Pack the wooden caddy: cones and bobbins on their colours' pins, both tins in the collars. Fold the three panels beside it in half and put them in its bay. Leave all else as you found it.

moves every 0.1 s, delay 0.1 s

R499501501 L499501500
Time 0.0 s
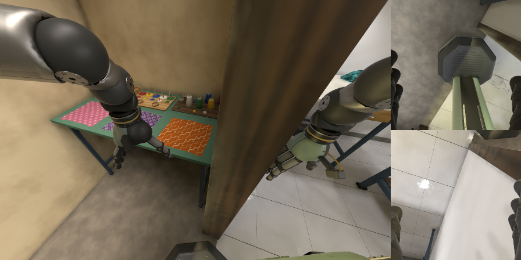C542 R577595306501600500400501492126t500425645i523574647m500574647r477574647e624500254 L460584311499600500600501509126t500576645i523426647m500426647r477426647e395496275 E495543

L499501500 E509500
E530500
E562499
E594499
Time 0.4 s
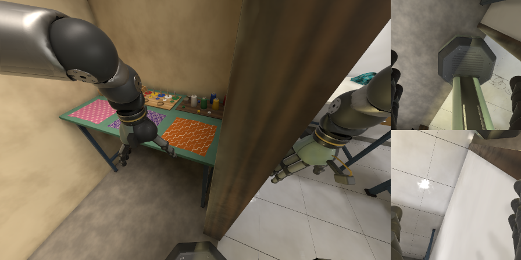C542 R582595301500600500400500499126t500425645i523574647m500574647r477574647e626500246 L466584313499600500600501502126t500576645i523426647m500426647r477426647e399496282 E499543

R498501500 E621499
E638499
E643499
E636498
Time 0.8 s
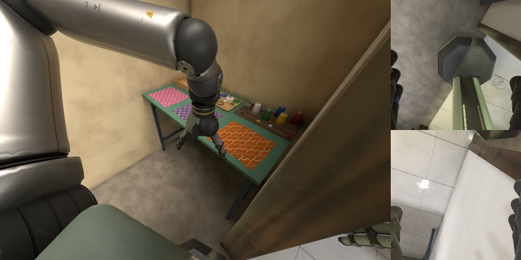C542 R607595251500600499413500548126t500425645i523574647m500574647r477574647e618500182 L513584320500600501588501452126t500576645i523426647m500426647r477426647e439497326 E529542

E617499
E587499
E552500
hold
